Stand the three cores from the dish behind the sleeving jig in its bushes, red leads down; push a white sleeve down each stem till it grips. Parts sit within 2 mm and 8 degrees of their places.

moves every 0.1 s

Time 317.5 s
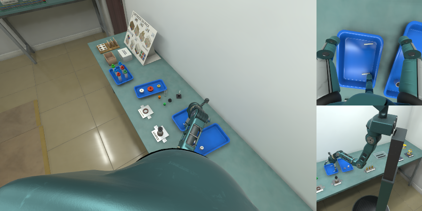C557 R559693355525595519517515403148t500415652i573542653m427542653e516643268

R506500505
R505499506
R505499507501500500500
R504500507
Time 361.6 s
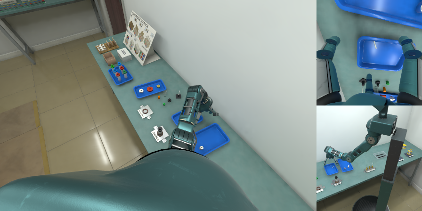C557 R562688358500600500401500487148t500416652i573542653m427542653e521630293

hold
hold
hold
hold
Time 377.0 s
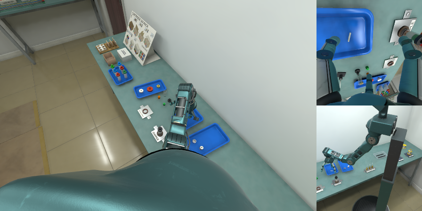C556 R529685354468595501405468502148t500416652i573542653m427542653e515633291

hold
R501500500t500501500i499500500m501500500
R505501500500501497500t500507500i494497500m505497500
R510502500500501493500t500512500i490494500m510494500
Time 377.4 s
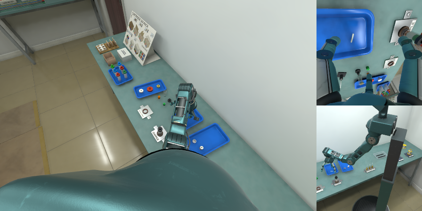C557 R530686354469595501405469502148t500418652i571541653m429541653e515633291

R515505500499502489500t500512500i490494499m509495499
R520507500499503486500t500509500i491495499m509495499
R523507501500503485500t500505500i490494500m509495500
R522507500500502486500t500504500i489494500m510494500
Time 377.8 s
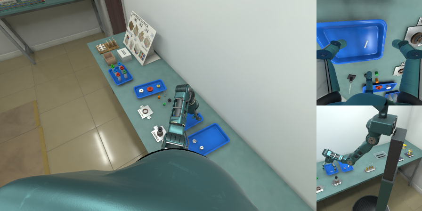C557 R539688354488599501401488506120t500431653i559534652m441534652e514633291

R517505500499502489500t500505500i489494500m510494500
R511504500499501492500t500507500i490494500m510494500
Rt500508500i489494500m510494500
Rt500508500i489494500m510494500
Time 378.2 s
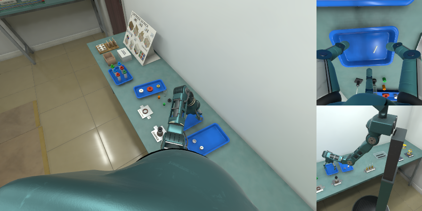C557 R544690354500600500400500507096t500439653i546526652m453527653e513633291

R500500500t500508500i490494496m510494498
Rt500509500i490494490m510494493
Rt500509500i489494486m510494489
Rt500510498i490494488m511494486
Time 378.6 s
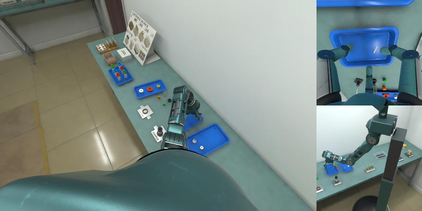C557 R545690355500600500400500507067t500450653i532518643m466519646e513633291

Rt500512492i490495493m510494490
Rt500512489i491495497m509495495
Rt500512486i491495499m508495498
Rt500511491i489494500m511494500
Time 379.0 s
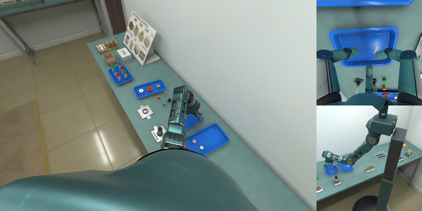C557 R545690355499600500400500507040t500465641i521512636m478513637e513633291

Rt500509495i496498500m510494500
Rt500507499i496497500m504497500
Rt500505500i497498500m504498500
Rt500505500m502499500
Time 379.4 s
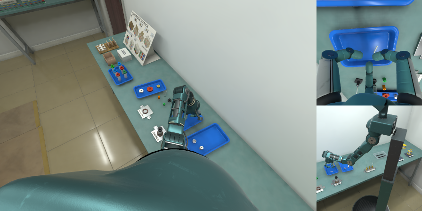C557 R545690355499600500400499507022t500475637i514508637m486508637e513633291

Rt500507500
hold
Rt500506500
Rt500500499i499500499m501500499
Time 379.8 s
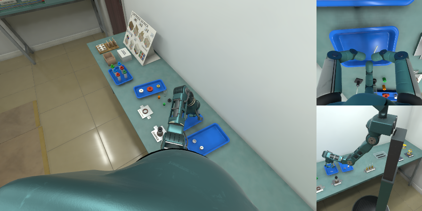C557 R545690355499600500400499507014t500482637i512507637m487507637e513633291

Rt500502498i496498497m504498497
Rt500502500i501500500m500500499
Rm499501501
Rt500502501
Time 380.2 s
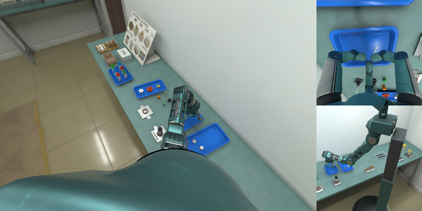C557 R545690355499600500400499507012t500484636i512507636m488507636e513633291

hold
hold
hold
hold
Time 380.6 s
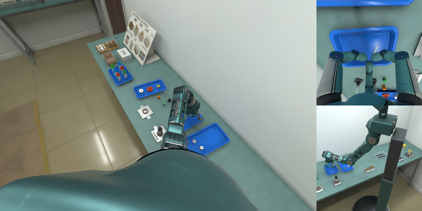C557 R545690355499600500400499507013t500485636i513507636m487507637e513633291

hold
hold
hold
hold
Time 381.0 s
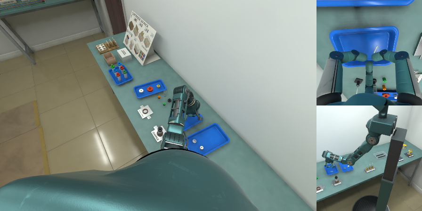C557 R545690355499600500400499507013t500485636i513507636m487507637e513633291

R498503499500497500500
R495506498500492500500
R492510497500487500500
R490513496500484499500
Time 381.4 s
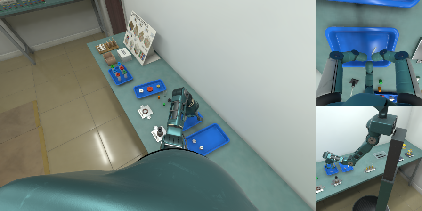C557 R543692354499600500400499496013t500485636i513507636m487507637e512635289

R489514496500482499500
R490514497501483500500
R493517498501489500500
R497518498500495500500
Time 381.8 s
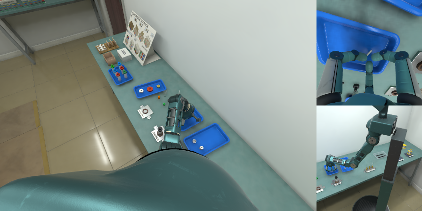C556 R539699353500600500403500474013t500485636i513507636m487507637e510638283

R499515499500498500500
R500510500
R500505500500500500500
hold
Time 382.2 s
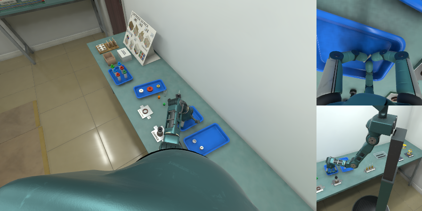C557 R538704352500600500404500472013t500485636i513507636m487507637e510638283

hold
hold
hold
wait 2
Rt500505500i496498500m504497500
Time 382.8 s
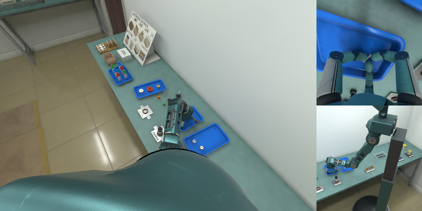C557 R538704352500600500404500472012t500486636i513507636m487507637e510638283

hold
Rt500505500i496497500m505497500
Ri495497500m505497500
Rt500499500
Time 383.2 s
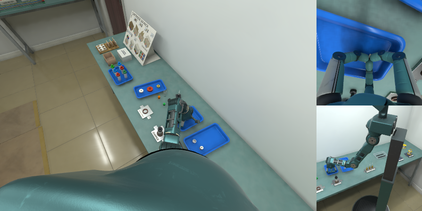C556 R538704352500600500404500472004t500490637i510506638m491505638e510638283

Ri494497499m505497499
Rt500503498i497499497m503498497
Rt500505497i496498495m505497495
hold
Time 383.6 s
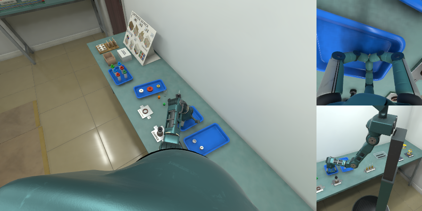C556 R538704352500600500404500472002t500489637i508504637m493504637e510638283

hold
R500497500
R500492500
R500485500t500505498i495497496
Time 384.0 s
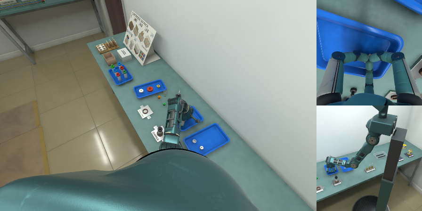C557 R538702352500600500404500472002t500489637i508504637m493504637e510638283

R500480499t500506497i494497495m506497495
R503474495500497497500
R507471489500494493500t500507496i493496494m507496494
R510473482500492490500m508495493
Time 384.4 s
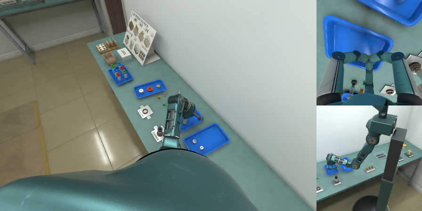C557 R541690349507600500406507467002t500489637i508504637m493504637e509640279

R513478477501490488500t500508496i492495493
R514480475501489486500t500508495i491495492m509495492
R514479475500489486500t500509495i490494492m510494491
R513479476500489486500
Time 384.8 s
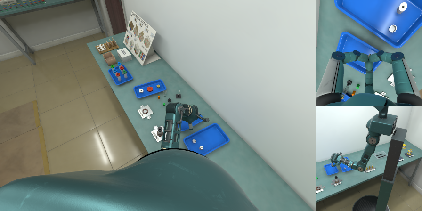C556 R546682340524597504414523454002t500489636i507504637m493504637e507645266

R513479476500489486500t500510494i489494491m511494490
R513478475500489485500
R513477474500490486500
R513478475501490487500t500511493i489494489m512493489
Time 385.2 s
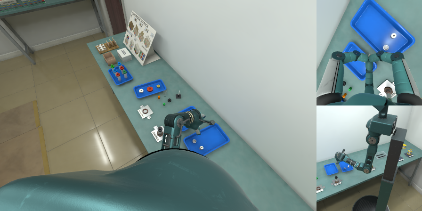C557 R552672329543590510430540441001t500489637i507504637m493504637e504647251

R512480478501491487500
R509485483500493490500
R506490489500495493500
R503495495
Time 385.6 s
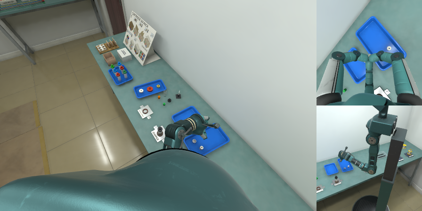C556 R557665322555582516444550435001t500489636i507504637m493504637e502647240

hold
hold
B499500499
B492500496
B479500491
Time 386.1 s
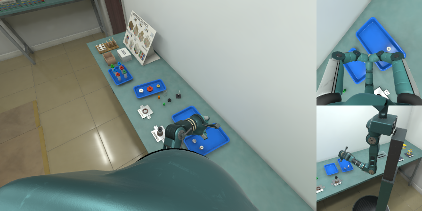C557 R557664321555582516444551434001t500489636i507504637m493504637e502647238

B464501483
B452501476
R499497494 B444502474
B441502473
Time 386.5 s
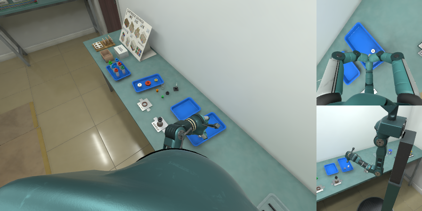C557 R557664321555582516444551434001t500489636i507504637m493504637e501647236

B443502475
B449501479
R500501502 B458501483
R500501502 B470501487
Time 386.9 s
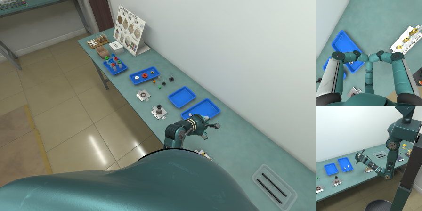C556 R557664321555582517444551435001t500489636i507504637m493504637e502647240

B485500493
R501502503499500500500
hold
hold
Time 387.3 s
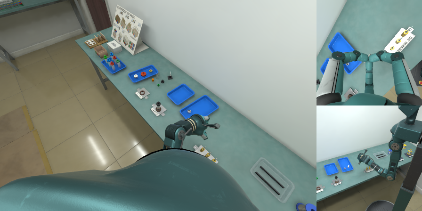C557 R557664321555582516444551434001t500489636i507504637m493504637e502647239

hold
hold
hold
hold
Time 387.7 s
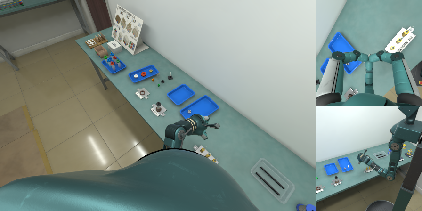C556 R557664321555582516444551434001t500489636i507504637m493504637e502647240

hold
hold
R499500498498500497500
R498499495495499494500
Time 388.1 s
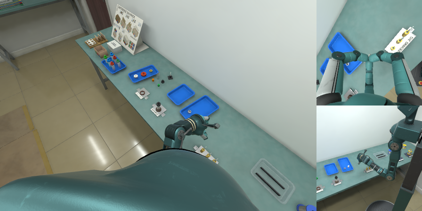C557 R557664321557581515445551434001t500489636i507504637m493504637e502647239

R497499494491499491500
R496500493489498488500
R496500493488498487500
R496500492488498486500
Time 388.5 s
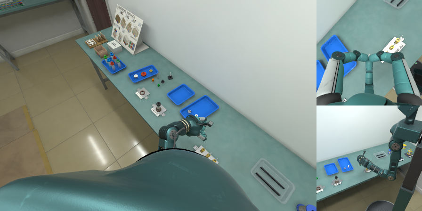C557 R556664318567574507454549426001t500489636i507504637m493504637e503647238

R495499492488499486500
R495500491487499486500
R495500491487498486500
R495500492488498486500
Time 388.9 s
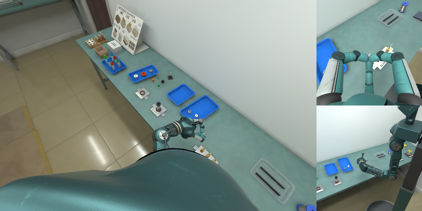C556 R554663313583555495467542415001t500489636i507504637m493504637e504647236

R495500492488499487500
R495501492487499487500
R496502491487499486500
R497503491487499486500
